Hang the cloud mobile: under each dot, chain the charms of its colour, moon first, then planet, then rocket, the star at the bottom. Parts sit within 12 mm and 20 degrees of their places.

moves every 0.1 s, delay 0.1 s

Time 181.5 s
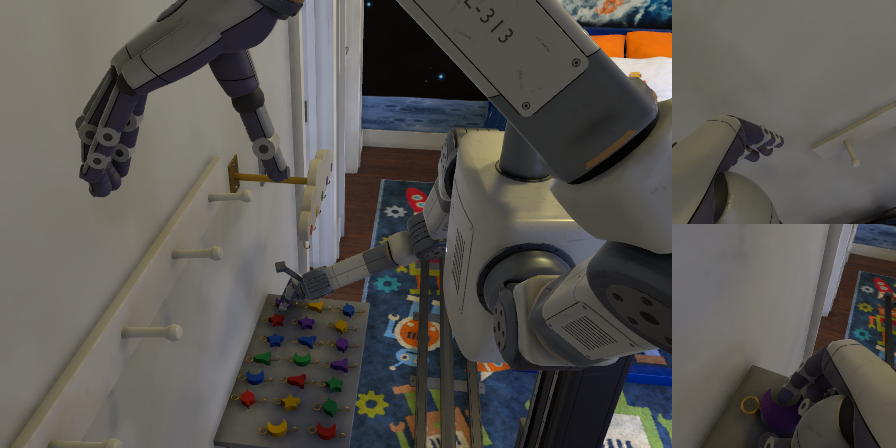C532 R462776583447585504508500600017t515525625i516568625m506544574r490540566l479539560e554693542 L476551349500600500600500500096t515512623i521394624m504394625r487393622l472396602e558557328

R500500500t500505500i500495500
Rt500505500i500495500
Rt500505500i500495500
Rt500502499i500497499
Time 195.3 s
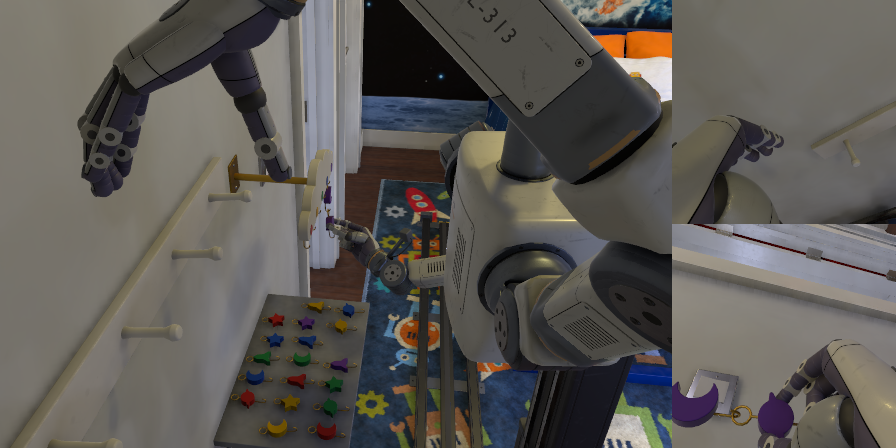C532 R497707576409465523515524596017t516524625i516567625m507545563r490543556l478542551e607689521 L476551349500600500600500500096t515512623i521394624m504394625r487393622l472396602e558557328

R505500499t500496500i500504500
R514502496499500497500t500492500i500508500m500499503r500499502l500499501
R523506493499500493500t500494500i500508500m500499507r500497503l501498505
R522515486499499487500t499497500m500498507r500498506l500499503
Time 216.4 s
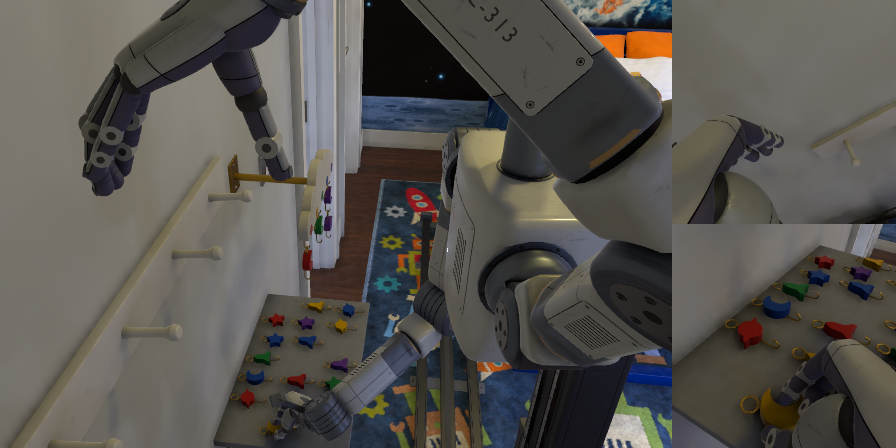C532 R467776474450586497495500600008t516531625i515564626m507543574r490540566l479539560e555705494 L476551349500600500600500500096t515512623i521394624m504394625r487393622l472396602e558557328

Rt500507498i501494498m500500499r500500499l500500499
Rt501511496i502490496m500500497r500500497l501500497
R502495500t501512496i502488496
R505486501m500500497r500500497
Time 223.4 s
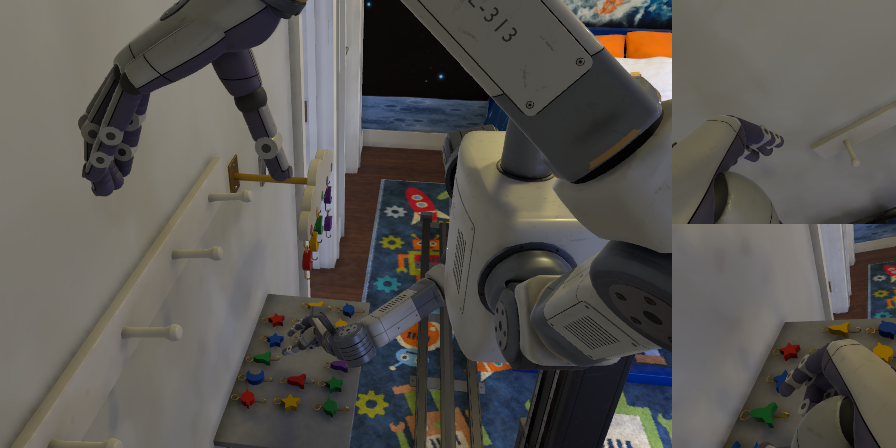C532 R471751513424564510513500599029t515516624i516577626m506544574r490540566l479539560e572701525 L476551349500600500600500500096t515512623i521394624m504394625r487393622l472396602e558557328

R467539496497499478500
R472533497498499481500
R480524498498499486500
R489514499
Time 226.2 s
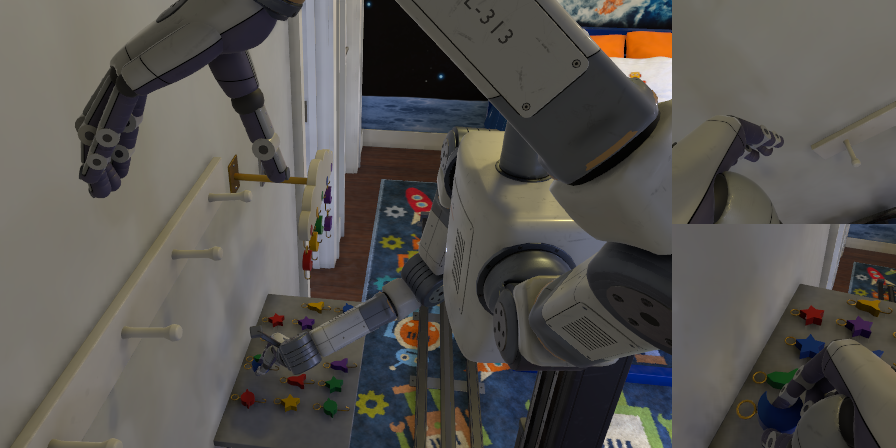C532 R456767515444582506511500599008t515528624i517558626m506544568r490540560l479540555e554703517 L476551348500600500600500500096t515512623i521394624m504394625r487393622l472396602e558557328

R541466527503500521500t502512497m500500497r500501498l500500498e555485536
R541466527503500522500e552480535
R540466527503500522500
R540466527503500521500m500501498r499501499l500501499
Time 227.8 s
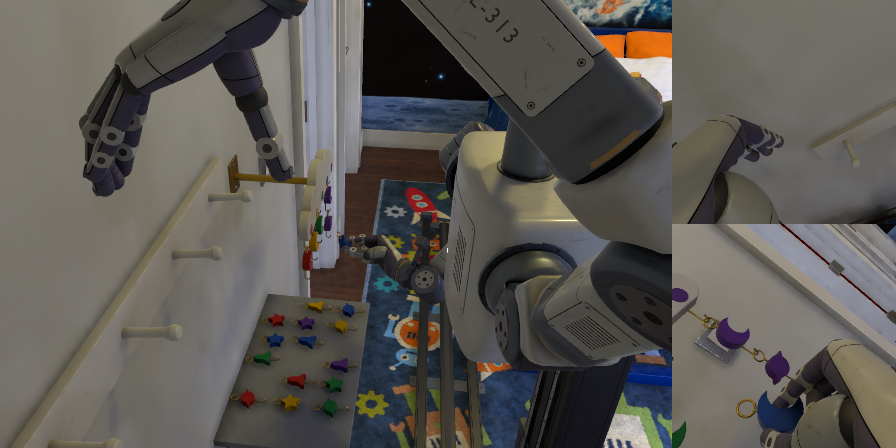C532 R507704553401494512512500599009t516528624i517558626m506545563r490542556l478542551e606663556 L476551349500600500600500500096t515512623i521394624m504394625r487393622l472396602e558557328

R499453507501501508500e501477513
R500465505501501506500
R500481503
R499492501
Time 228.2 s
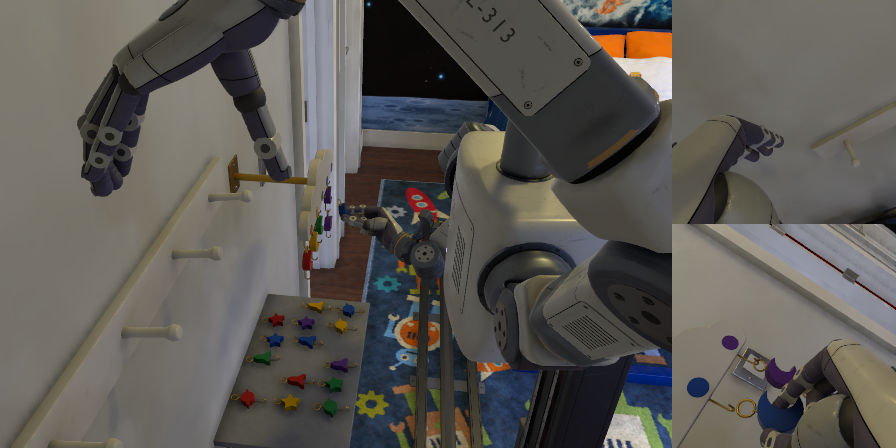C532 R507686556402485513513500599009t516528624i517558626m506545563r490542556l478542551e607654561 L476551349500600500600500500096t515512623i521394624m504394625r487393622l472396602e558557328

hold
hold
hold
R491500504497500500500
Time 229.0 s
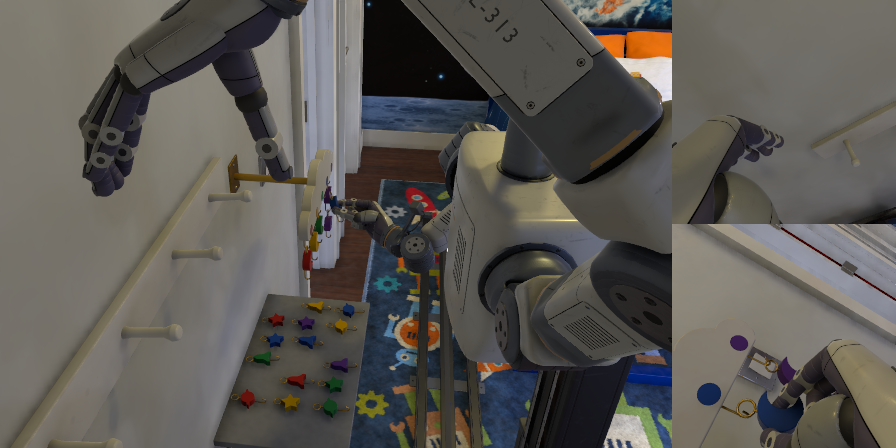C532 R500684558402484513513505599009t516528624i517558626m506545563r490542556l478542551e604655563 L476551349500600500600500500096t515512623i521394624m504394625r487393622l472396602e558557328

R492502501500500501500
R495504501501500504500
R496507500501500507500
R495508500502500509500e493518493
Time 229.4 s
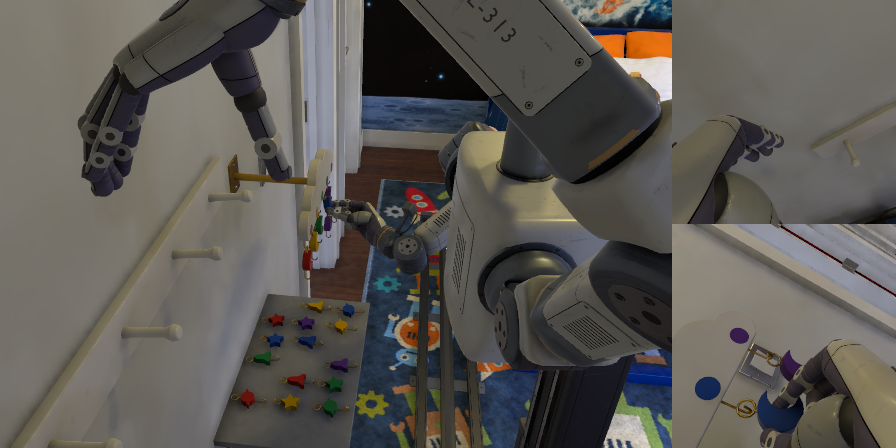C532 R497684559403482513513506599009t516528624i517558626m506545563r490542556l478542551e602658562 L476551349500600500600500500096t515512623i521394624m504394625r487393622l472396602e558557328

R495508500501500510500e492518493
R495506501501500510500
R496505501501500510500
R498503500501500507500
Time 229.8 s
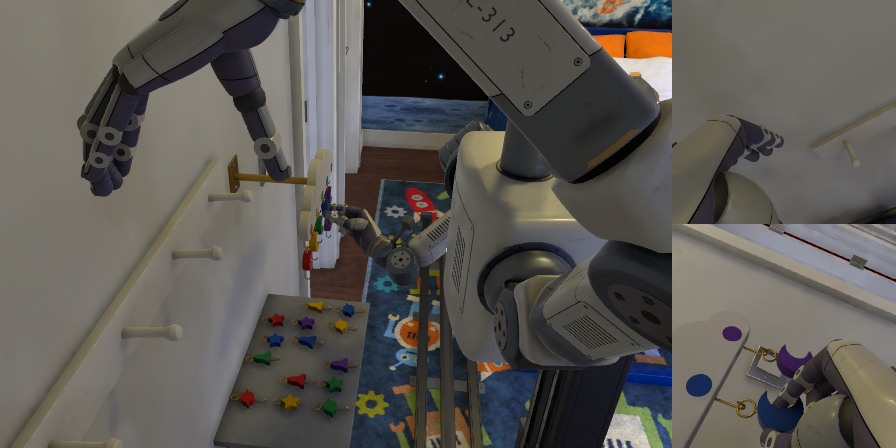C532 R495687559406468513512505599009t516528624i517558626m506545563r490542556l478542551e599665559 L476551349500600500600500500096t515512623i521394624m504394625r487393622l472396602e558557328

hold
hold
hold
hold
Rt501506498i500494498
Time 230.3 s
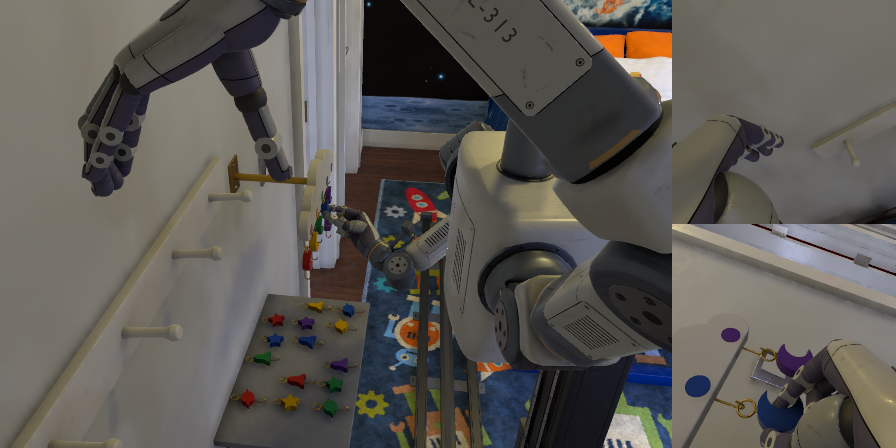C532 R495687559408463513512505599009t516528624i517558626m506545563r490542556l478542551e598668557 L476551349500600500600500500096t515512623i521394624m504394625r487393622l472396602e558557328

R501500500t499500500i500499500
R502500500t500498500i500502500
R505501500t500496500i500504500
R512506497500500498500t500490500i499514499m500500502r500499502l500499501
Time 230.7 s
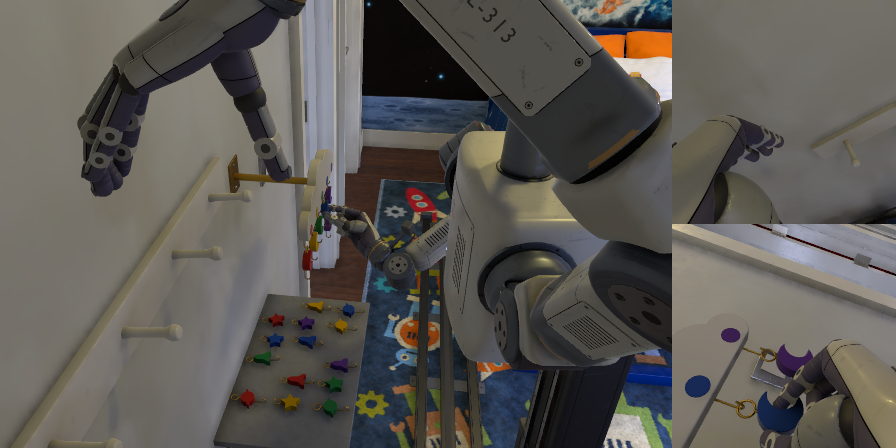C532 R495687559408464513512505599011t515526625i516560626m506545563r490542556l478542551e599668558 L476551349500600500600500500096t515512623i521394624m504394625r487393622l472396602e558557328

R520514493500500494500t500488500i499517499m500497504r500497503l501497503
R520525487500499488500t499494500i499512500m500500505r500499506l501498505
R515535484500498482500t500499500m500500506r500499504
R509540482499498479500t500502500m500500506r500500503l500500502e504500497
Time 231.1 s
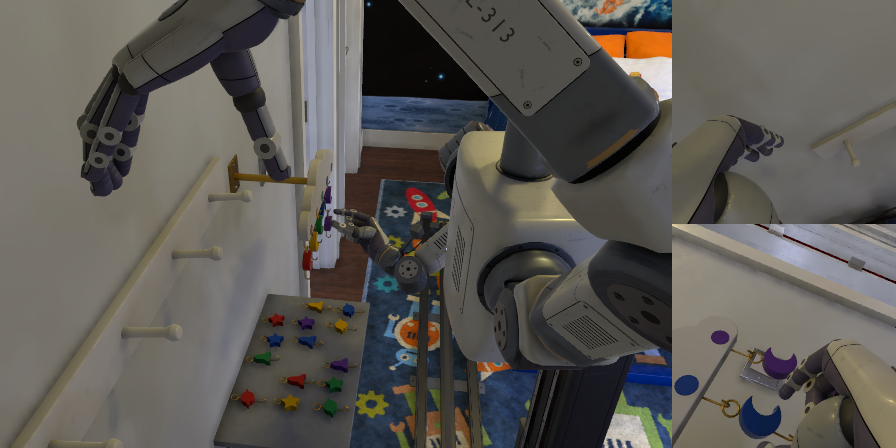C532 R501692557405471513512504599028t515516625i515575625m506543566r490540559l479539554e603666557 L476551349500600500600500500096t515512623i521394624m504394625r487393622l472396602e558557328

R505541482499498478500m500500506r500500502l500500502
R503541482499498478500m500500504r500500502
R503541483499498478500r500500502
R503541483499497478500r500500502l500500502
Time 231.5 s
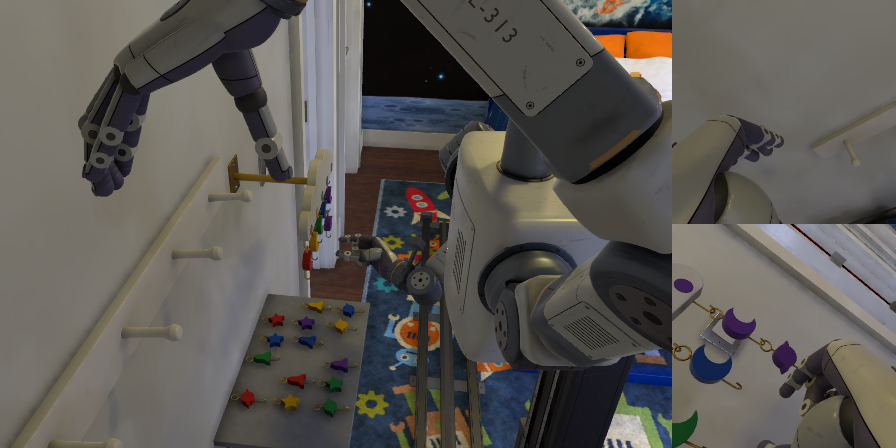C532 R504709550401498510510502599027t515518625i515576626m506544573r490540563l478539557e604667555 L476551349500600500600500500096t515512623i521394624m504394625r487393622l472396602e558557328

R504540483499497478500r500500502
R503540482499498478500r500500502e496509495
R502539482499498478500l501500501
R502541482499498478500
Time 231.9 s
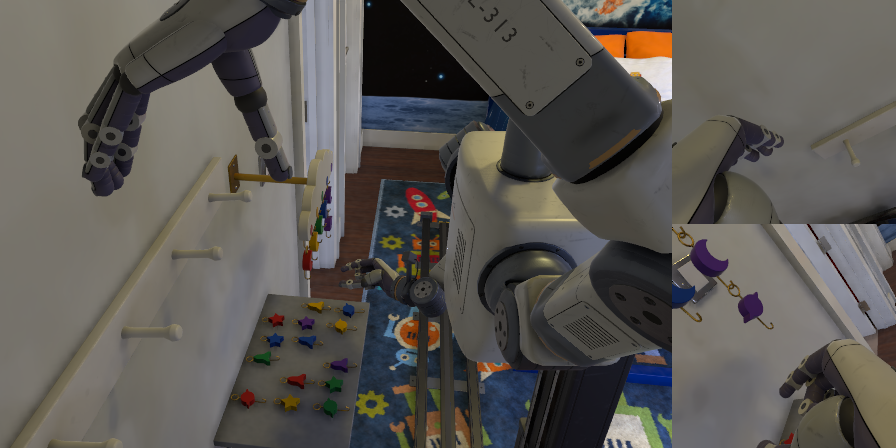C532 R505725543404527507507500600027t515518625i515576626m506544574r490540565l478539559e604670552 L476551349500600500600500500096t515512623i521394624m504394625r487393622l472396602e558557328

R502540483499498478500
R502541483499498478500
R501540483499497478500
R501541483499497478500
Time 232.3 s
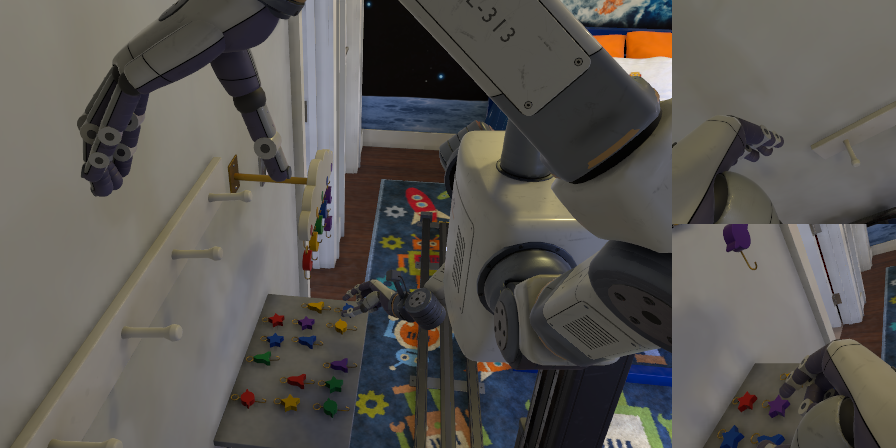C532 R506742536415553504505500600027t515518625i515576626m506544574r490540566l479539559e602676548 L476551349500600500600500500096t515512623i521394624m504394625r487393622l472396602e558557328

R501541482499498478500e485519489
R501541482499498478500e483520488
R501539483499498478500e482520487
R501533486499498481500e484517488
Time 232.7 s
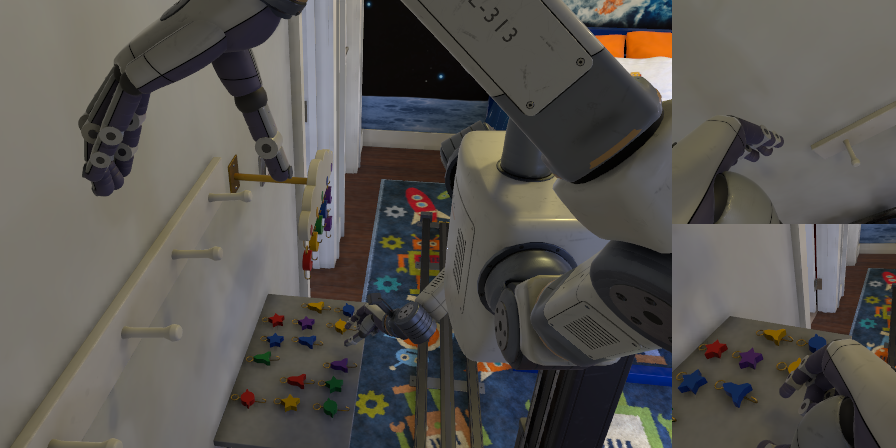C532 R508759529434575502502499600027t515518625i515576626m506544574r490540566l479539559e596683544 L476551349500600500600500500096t515512623i521394624m504394625r487393622l472396602e558557328

R501525489499499486500e487513490
R501514495500499493500
R501506498500500497500
R500501500
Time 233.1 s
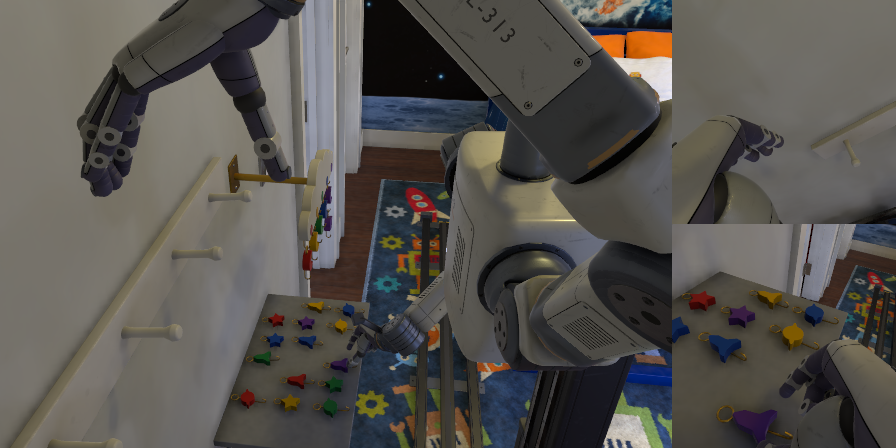C532 R509770525450586500500500600027t515518625i515576626m506544574r490540566l479539559e592688540 L476551349500600500600500500096t515512623i521394624m504394625r487393622l472396602e558557328

hold
hold
R491504500t500505500i500494500
R482509500
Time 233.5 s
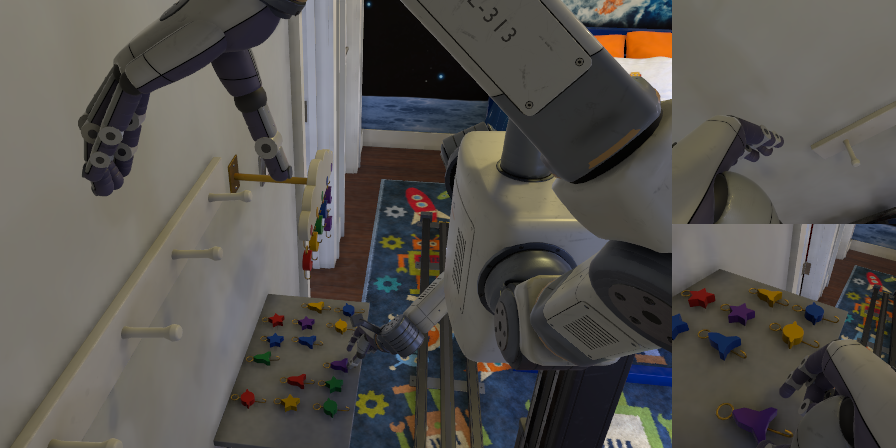C532 R509770525450587500500500600027t515518625i515576626m506544574r490540566l479539559e591688539 L476551349500600500600500500096t515512623i521394624m504394625r487393622l472396602e558557328

R480514500t500505500i500493500
R486516500t500505500i500493500
R493513500t500504500i500493500
R497508501t499505500i500493500
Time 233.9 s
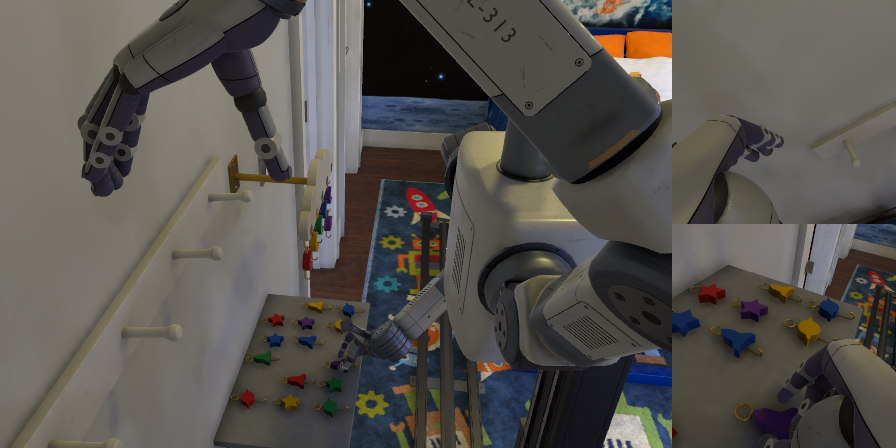C532 R503775524450587500500500600018t515523625i515568626m506544574r490540566l479539559e587692536 L476551349500600500600500500096t515512623i521394624m504394625r487393622l472396602e558557328

Rt499505500i500493500
Rt500505500i501493500
Rt500505500i501493500
Rt500503500i501494500
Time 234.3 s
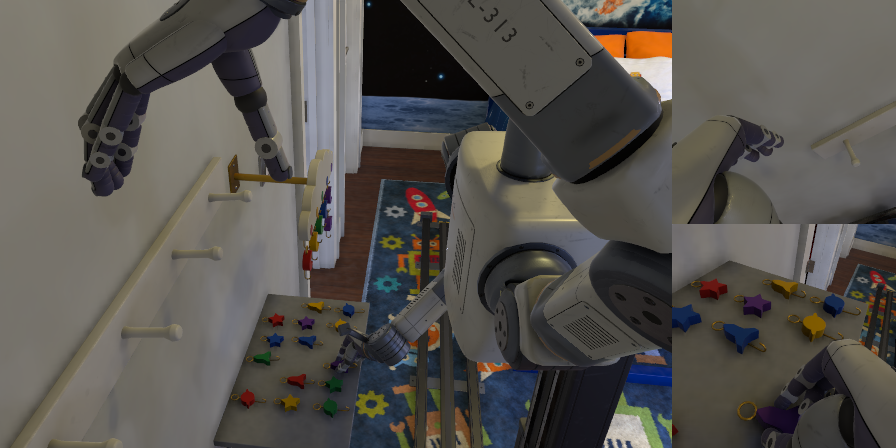C532 R502777525450587500500500600008t515529625i515560626m506544574r490540566l479539559e586693536 L476551349500600500600500500096t515512623i521394624m504394625r487393622l472396602e558557328

R499500500t501505499i501494498
Rt501509497i501490496m500500498r500500498l500500498
Rt501513496i502488495m500500497r500500497
R502495500m500500497l501500497
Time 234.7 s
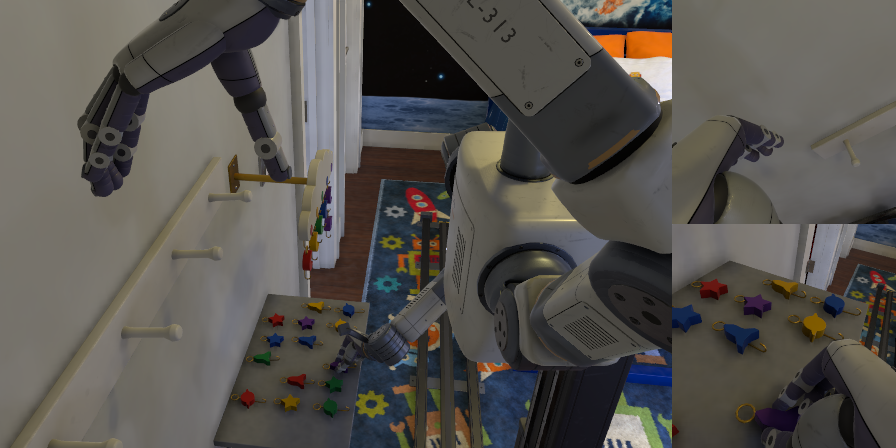C532 R502777525450587500500500600007t515529625i516558627m506544574r490540566l479539559e585693536 L476551349500600500600500500096t515512623i521394624m504394625r487393622l472396602e558557328

R505485501500500501500t501514496i502487496m500500497r500500497
R507474508500500505500m500500497r500500497l501501497
R509465519501501512500m500500497
R510463529502502518500m500500497r500500497l500500498e522473525
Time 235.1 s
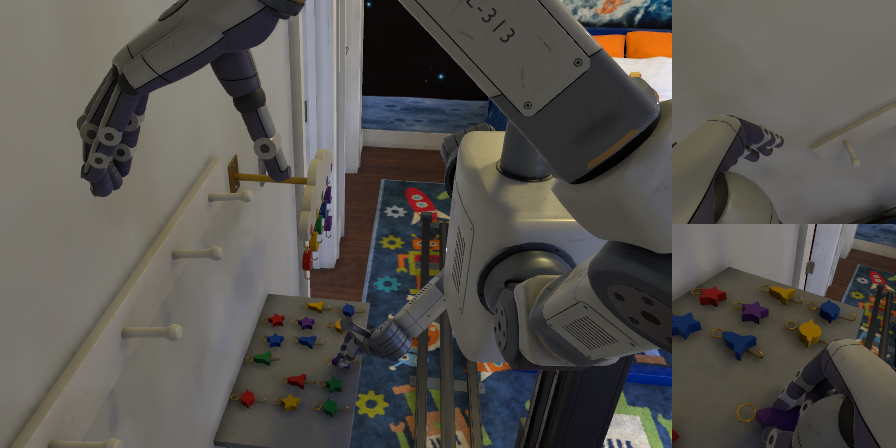C532 R503772525448586500500500600005t515531624i516558626m506544570r490540562l479539556e588691538 L476551349500600500600500500096t515512623i521394624m504394625r487393622l472396602e558557328

R509464534502503522500m500500497r500500497l500500498
R507468535501502522500
R506469535501502522500m500500497r500501498l500501498
R506470534502502522500
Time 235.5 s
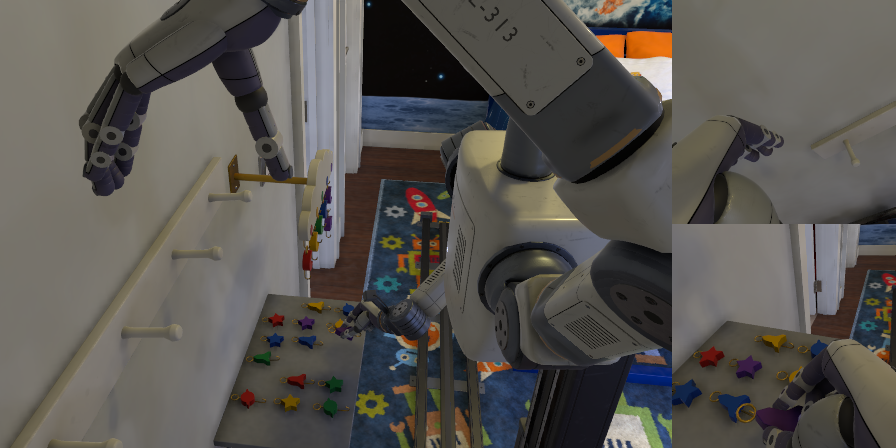C532 R505759536431572503503499600005t515531624i516557626m506544566r491540559l479540553e596680547 L476551349500600500600500500096t515512623i521394624m504394625r487393622l472396602e558557328

R506470533502503522500
R507470534502503522500m500501498r499501499l500501499e509482512
R506469535502503522500e506483512
R506470535502503522500e504485511
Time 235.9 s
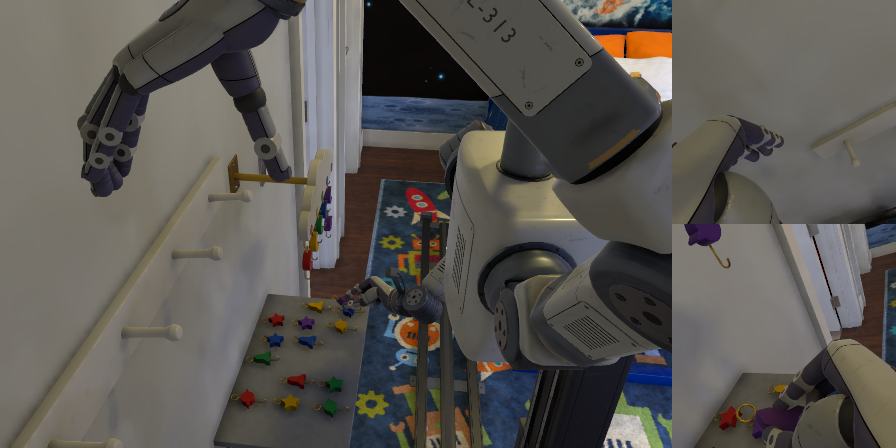C532 R507745551412546507507498600006t515531624i516557626m506545564r490541557l479541552e601672552 L476551349500600500600500500096t515512623i521394624m504394625r487393622l472396602e558557328

R505470535502503522500t502513497r500501499
R505471534501503522500
R505470534501503522500
R504473531501502519500
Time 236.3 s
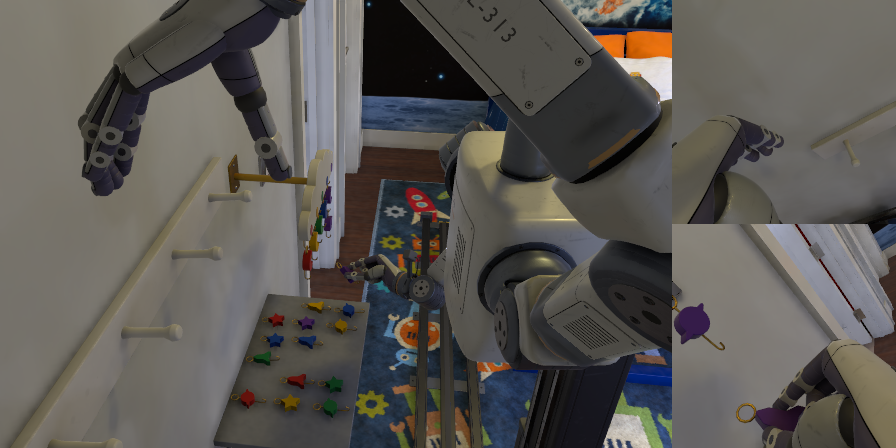C532 R509732564402519510510499599006t515530625i516557626m506545563r490542556l478542551e602667556 L476551349500600500600500500096t515512623i521394624m504394625r487393622l472396602e558557328

R504479525502502515500
R502487516501501510500
R501493508
hold
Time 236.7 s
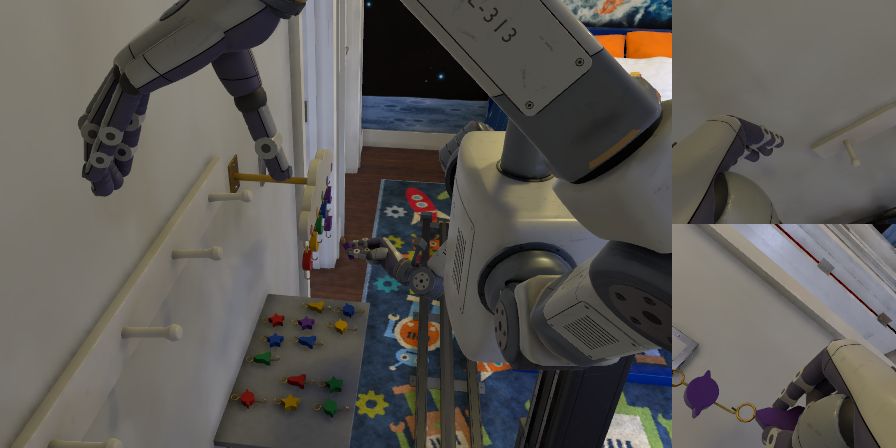C532 R510723574401498513513500599006t515531625i516557626m506545563r490542556l478542551e603665557 L476551349500600500600500500096t515512623i521394624m504394625r487393622l472396602e558557328

hold
hold
R491500502498502501500
R483500504497503501500
R479499505497503501500
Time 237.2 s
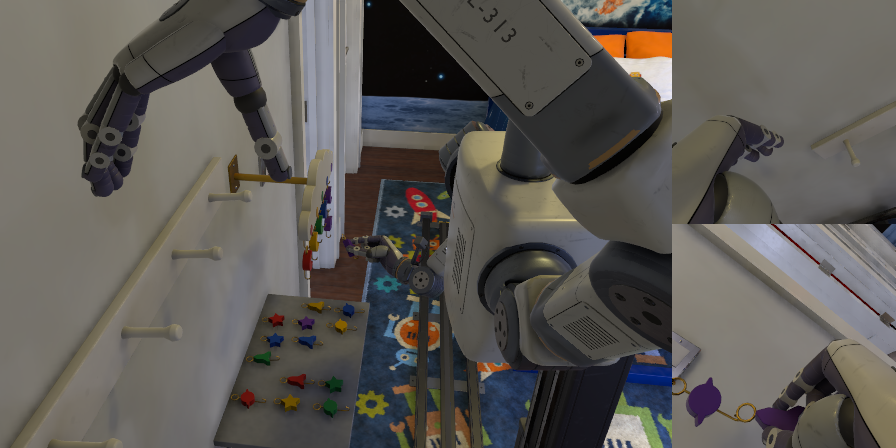C532 R509722575401497513513501599006t515531625i516557626m506545563r490542556l478542551e602665557 L476551349500600500600500500096t515512623i521394624m504394625r487393622l472396602e558557328

R483500504e490506502
R487501502
R492502501500500501500
R494505501501500506500
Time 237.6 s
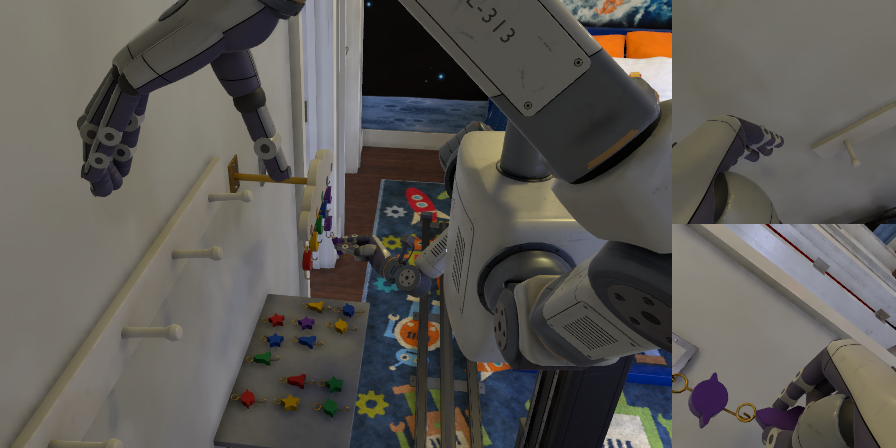C532 R502722577401496516516503599006t515531625i516557626m506545563r490542556l478542551e599668557 L476551349500600500600500500096t515512623i521394624m504394625r487393622l472396602e558557328

R495509501502500512500
R494511501502500516500
R493511501502500517500
R493509501502500517500
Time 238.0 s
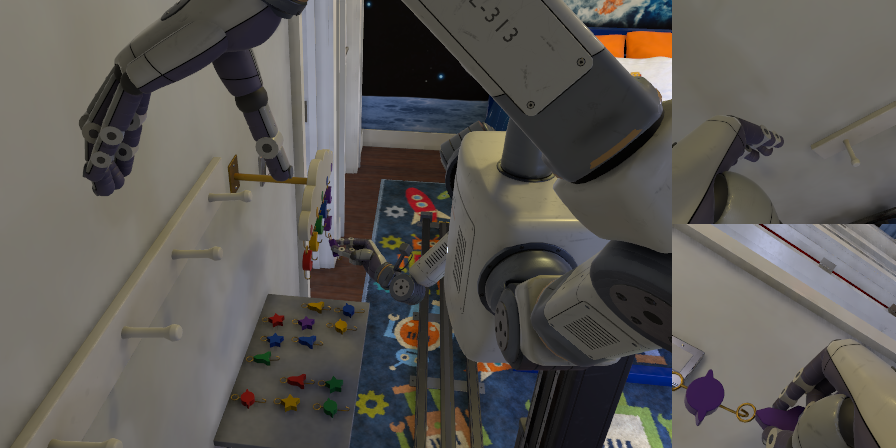C532 R500724577402486516516504599006t515531625i516557626m506545563r490542556l478542551e595676553 L476551349500600500600500500096t515512623i521394624m504394625r487393622l472396602e558557328

R494507500503500516500
R496504500502500511500
hold
hold
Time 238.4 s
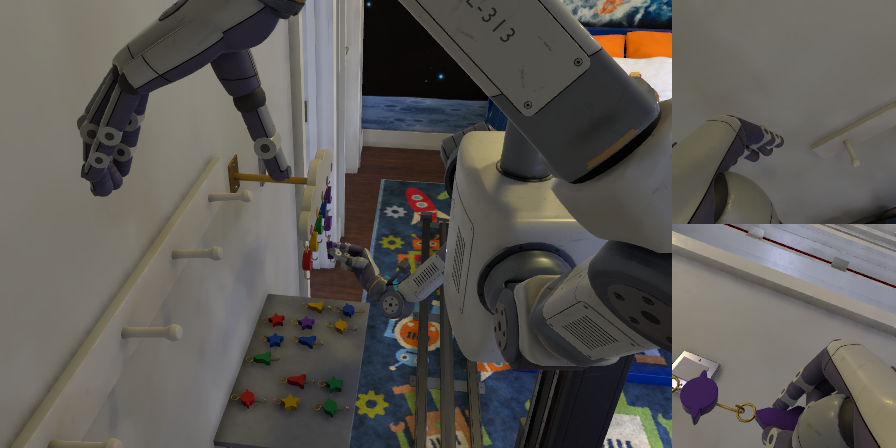C532 R498726577408463515515504599006t515531625i516557626m506545563r490542556l478542551e588685547 L476551349500600500600500500096t515512623i521394624m504394625r487393622l472396602e558557328

hold
R501500500t501507498i501493498
R501500500t500501500i500499500
R502500500t500498500i500502500
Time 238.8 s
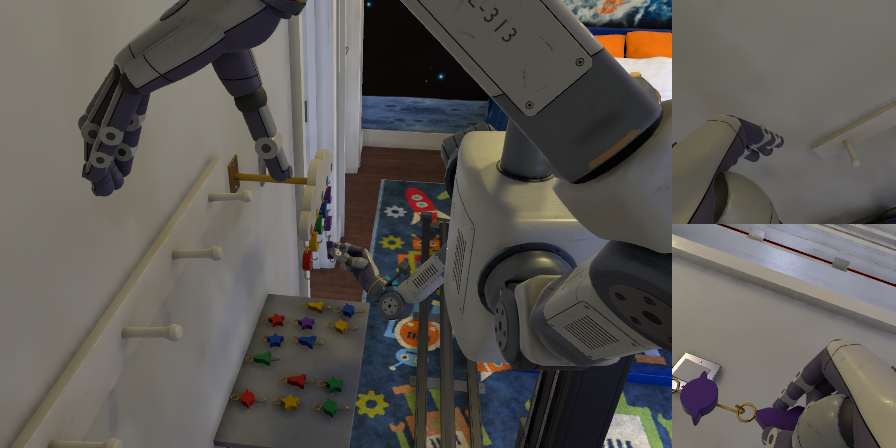C532 R498726577409462515515504599006t515530625i516558626m506545563r490542556l478542551e588685546 L476551349500600500600500500096t515512623i521394624m504394625r487393622l472396602e558557328

R505500499t500496500i500504500
R515502498499500497500t500490500i499513499m500500502r500499502l500499501
R524505496499500493500t500484499i499519498m500498507l501497503
R523510497498500486500t500491500i499514499m500499504r500499506l500498505e519483509
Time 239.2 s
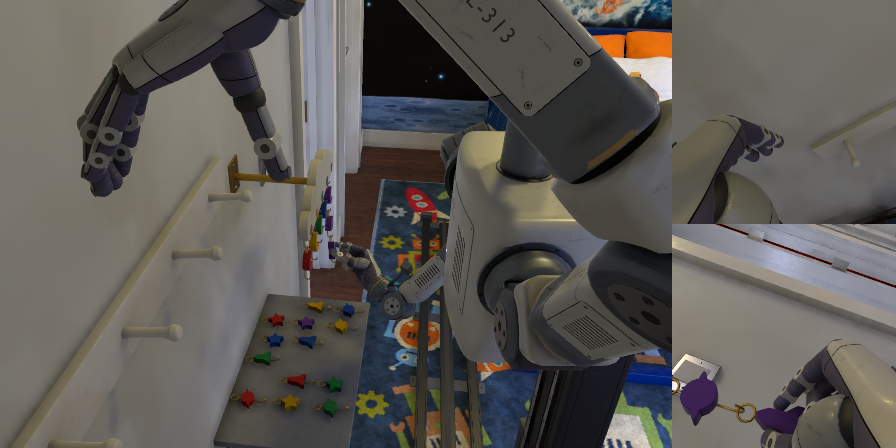C532 R500726577408463515515504599013t515526625i516563626m506545563r490542557l478541551e590684547 L476551349500600500600500500096t515512623i521394624m504394625r487393622l472396602e558557328

R514515499497500482500t500497500i500506500m500499507l500499503
R503518501497500480500m500500506l500500502
R496521501497499479500t500502500r500500502l500501503
R491520502497499478500r500500502
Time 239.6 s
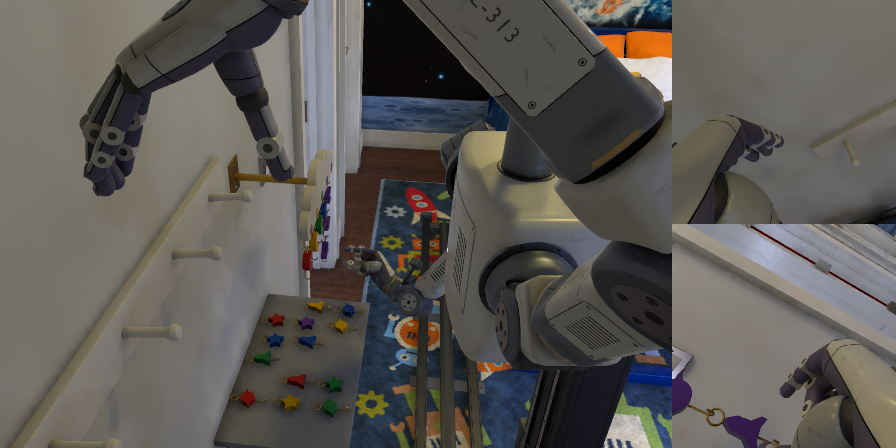C532 R506731576403481516516504599028t515517625i515576626m507544570r490541562l478539555e596678550 L477550349500600500600500500096t515512623i521394624m504394625r487393622l472396602e558557328

R491520502497500478500r500500502
R491520502497500479500r500500502l501500501
R491520502497500479500r500500502e495494509
R490520502497499478500e492494510
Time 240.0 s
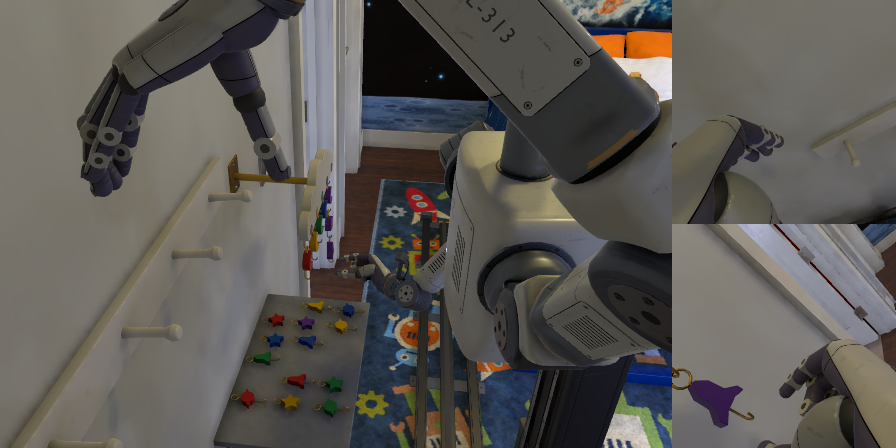C532 R503740577402510516516503599027t515518625i515576626m506544574r490541564l478540558e596676552 L476551349500600500600500500096t515512623i521394624m504394625r487393622l472396602e558557328

R490520502497500478500l500499501e491495510
R490521502497500478500
R489521502496500478500
R489520502497499479500
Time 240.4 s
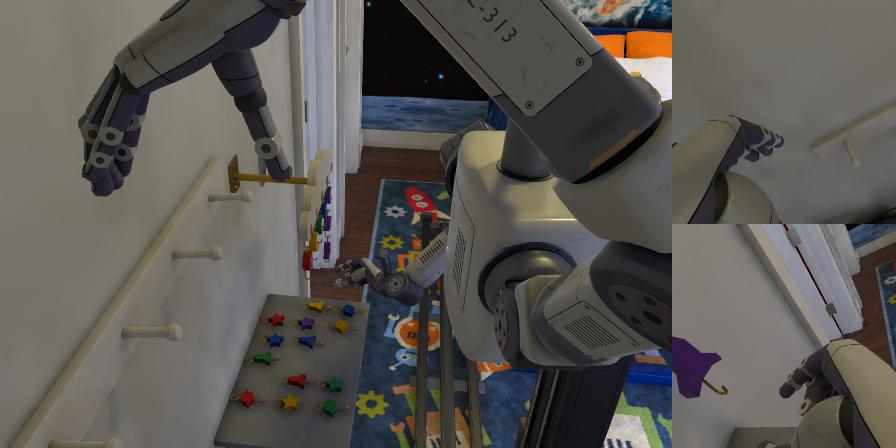C532 R499750578410541515517502599027t515518625i515576626m506544574r490541566l479539559e593674556 L476551349500600500600500500096t515512623i521394624m504394625r487393622l472396602e558557328

R489521502497500479500m500500501
R489521503497500478500
R489521503497500478500
R489521503497499478500
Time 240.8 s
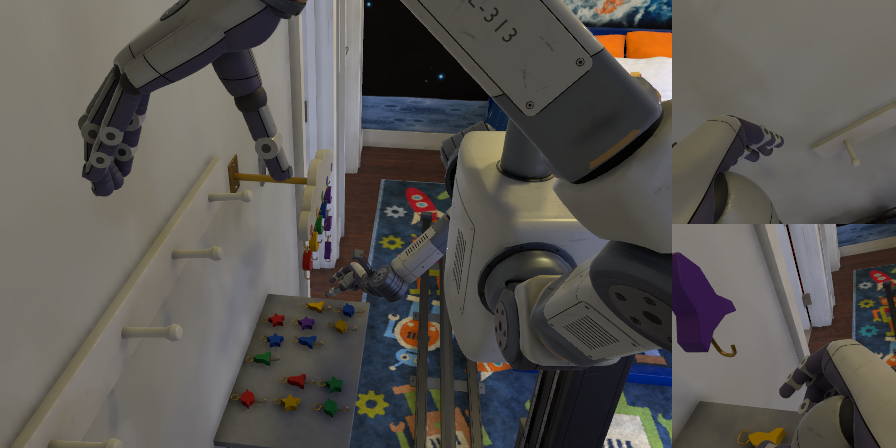C532 R496759578425565512517501599027t515518625i515576626m506544574r490541566l478539559e586674558 L476551349500600500600500500096t515512623i521394624m504394625r487393622l472396602e558557328

R489521502497500479500
R490518502497500482500e482511495
R492514501498500486500e497522480
R497508501499500492500e506520478
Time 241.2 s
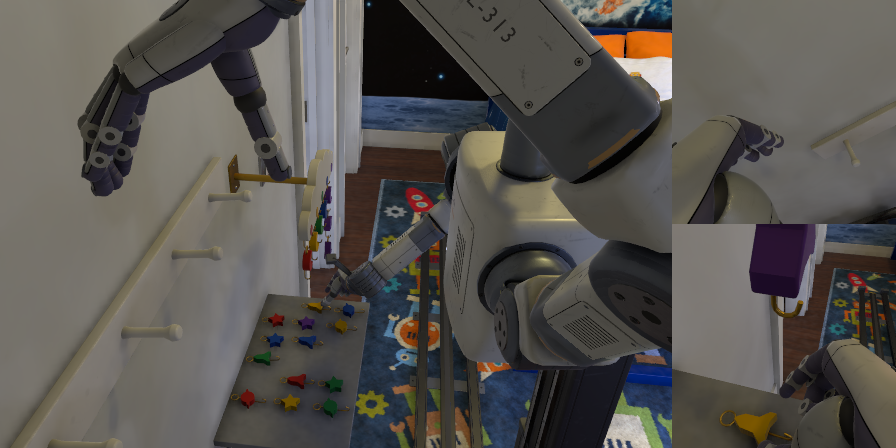C532 R492768579445583509517500599027t515518625i515576626m506544575r490541566l478539559e577677559 L476551349500600500600500500096t515512623i521394624m504394625r487393622l472396602e558557328

Re506512486
R502500501500500499500
R500500500
hold
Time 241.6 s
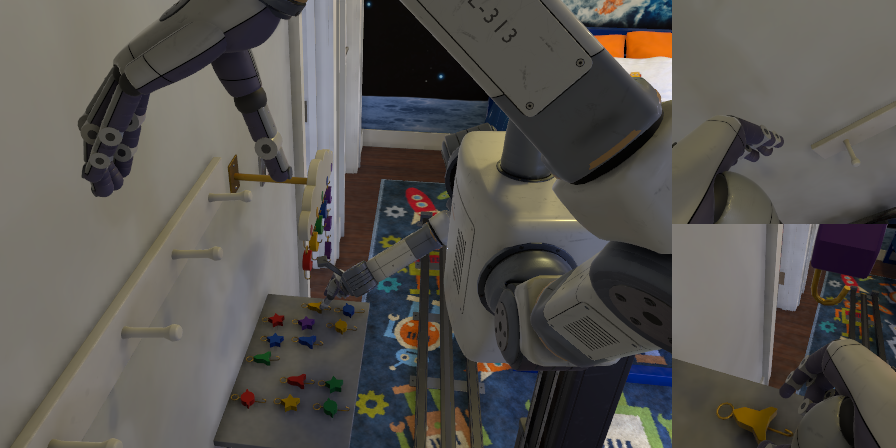C532 R492770579451587508517500599027t515518625i515576626m506544575r490541566l478539559e579682553 L476551348500600500600500500096t515512623i521394624m504394625r487393622l472396602e558557328

hold
hold
R491504502t500506500i500494500
R483509503
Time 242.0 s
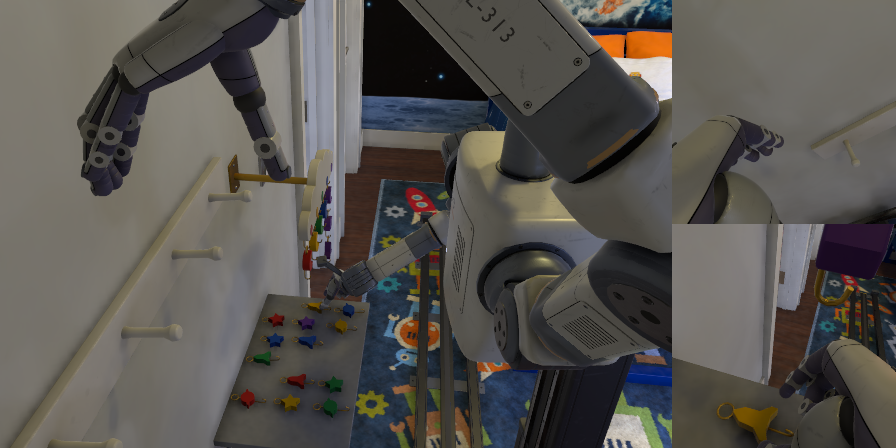C532 R491770579451587508517500599027t515518625i515576626m506544575r490541566l478539559e579682554 L476551349500600500600500500096t515512623i521394624m504394625r487393622l472396602e558557328

R481514503t500506500i500493500
R486516502t500505500i500493500
R493514501t500505500i500493500
R497508501t500505500i500493500
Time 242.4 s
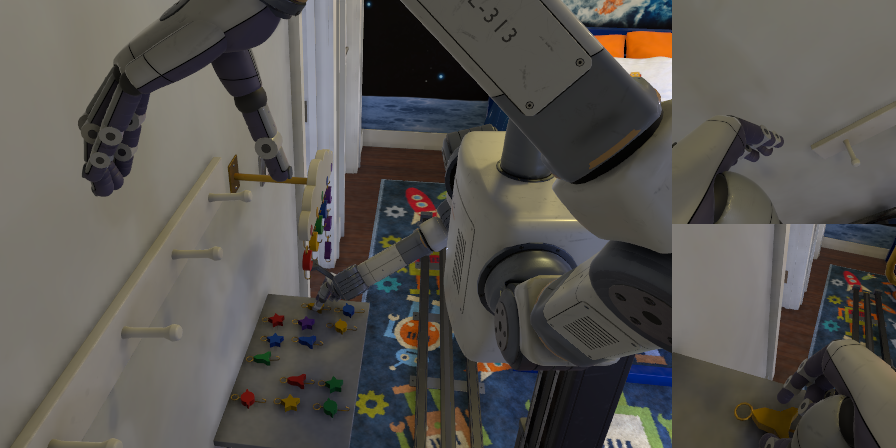C532 R486775580451587508517500599017t515524625i515568626m507544575r490541566l478539559e573686551 L476551349500600500600500500096t515512623i521394624m504394625r487393622l472396602e558557328

Rt500506500i500493500
R500500500t500505500i501493500
Rt500506500i501493500
Rt501503499i501496499
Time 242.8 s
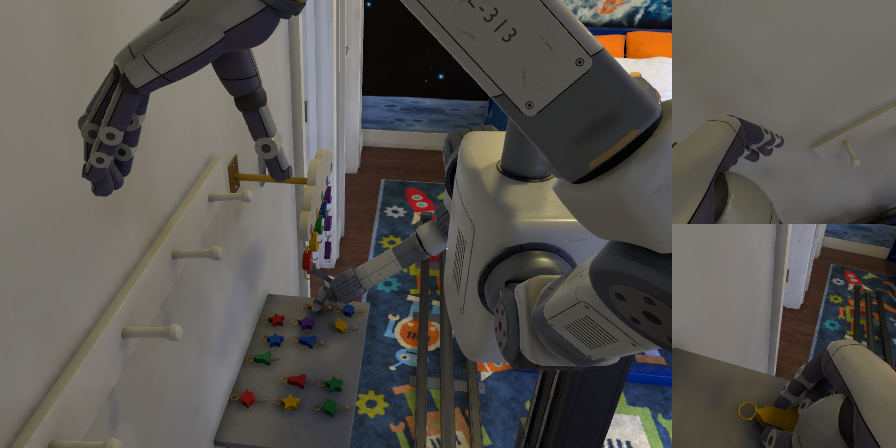C532 R485777581451587508517500599007t515530625i515560626m507544575r490541566l478539559e571687549 L476551349500600500600500500096t515512623i521394624m504394625r487393622l472396602e558557328

Rt501508498i501492497m500500498r500500499l501500499
Rt501512496i502488495m500500497r500500497l501500497
Rt501513496
R502495499i502488496m500500497r500500497
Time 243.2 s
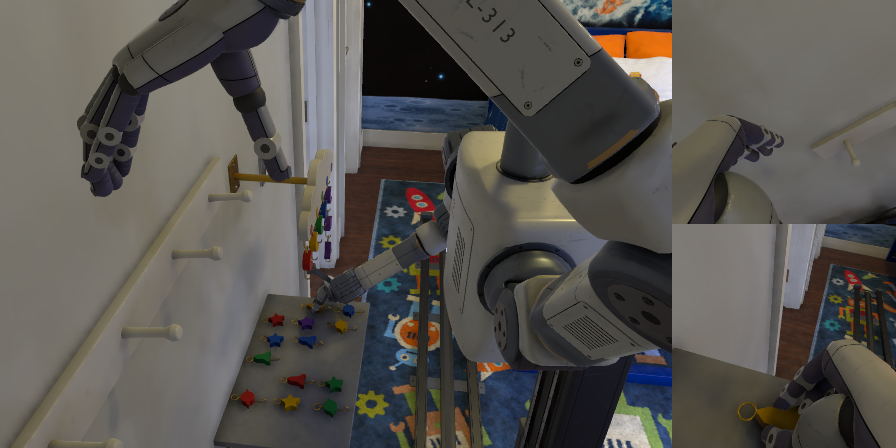C532 R485777581451587508517500599005t515531625i516558626m507544573r490540565l479539558e571687549 L476551349500600500600500500096t515512623i521394624m504394625r487393622l472396602e558557328

R505487498m500500497r500500497l501500497
R511482488501499500500m500500497
R517484471m500500497r500500497
R523490456500499500500m500500497r500500497l500500498
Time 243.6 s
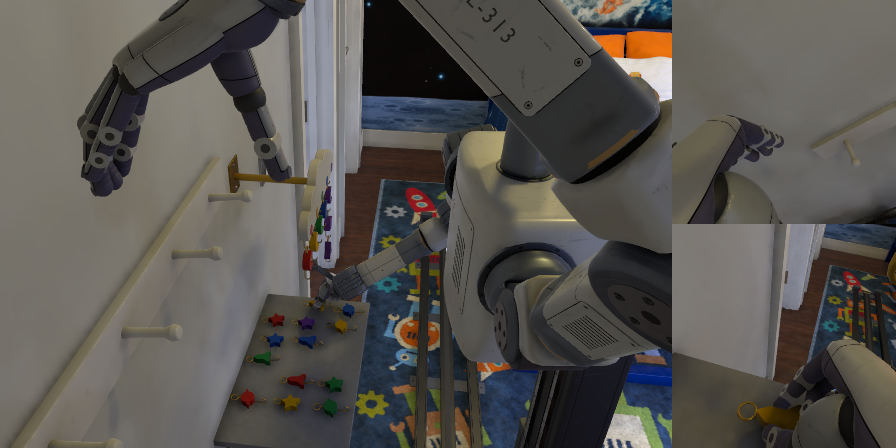C532 R486773579451587508517500599005t515532624i516559626m507544569r490540561l479539555e574685551 L476551349500600500600500500096t515512623i521394624m504394625r487393622l472396602e558557328

R524495449500499501500
R525499446500498501500m500500497r500501497l500501498
R524501446e520505484
R522501450
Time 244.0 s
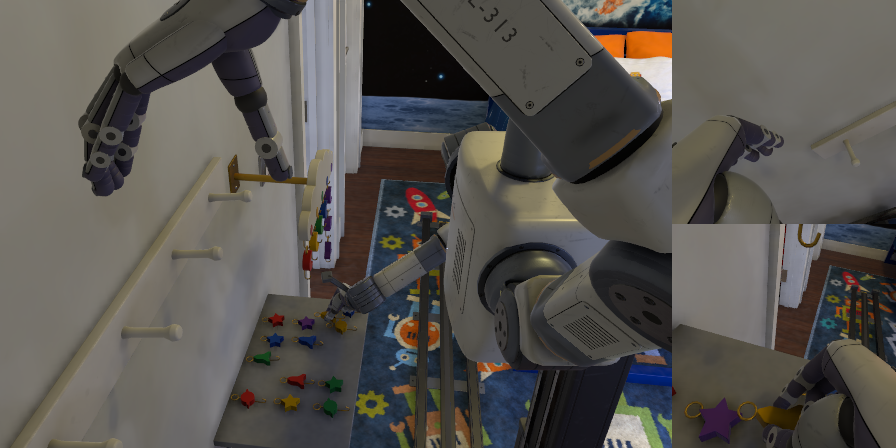C532 R496770561450586508515499599005t515532624i516559626m507544566r491540558l479539553e584686547 L476551349500600500600500500096t515512623i521394624m504394625r487393622l472396602e558557328

R519501456500499500500m500501497r499501499l500501499
R514505468
R508513483
R502518495r500502499l500501500
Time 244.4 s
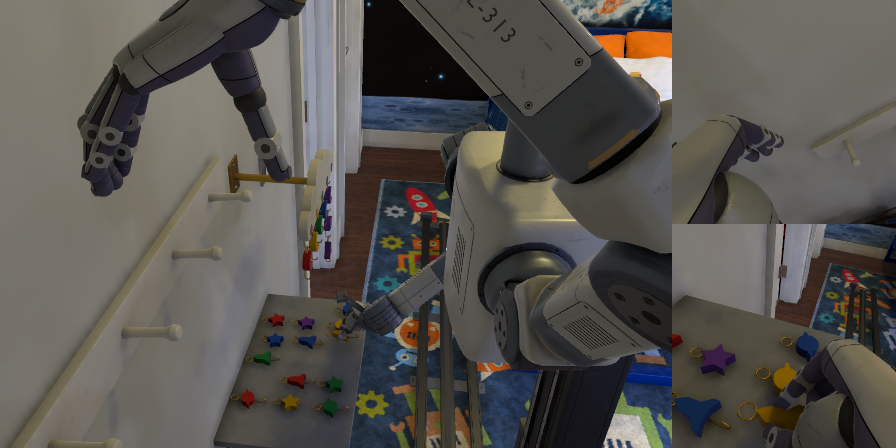C532 R503770544450586507514499599005t515532624i516559626m507545563r490541557l479541551e590688541 L476551349500600500600500500096t515512623i521394624m504394625r487393622l472396602e558557328

R500516501
R499510501499499500500
R500506500
hold
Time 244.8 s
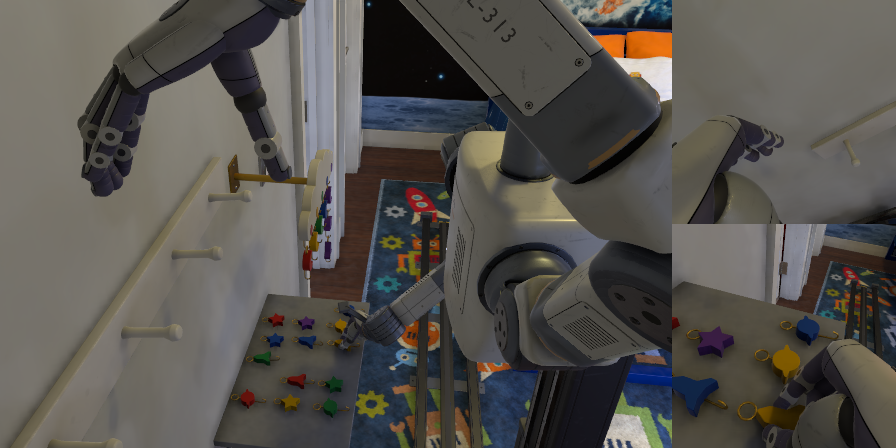C532 R504776543450586507513500599005t515532624i516559626m507545562r490543556l478542551e589690538 L476551349500600500600500500096t515512623i521394624m504394625r487393622l472396602e558557328

hold
hold
hold
hold
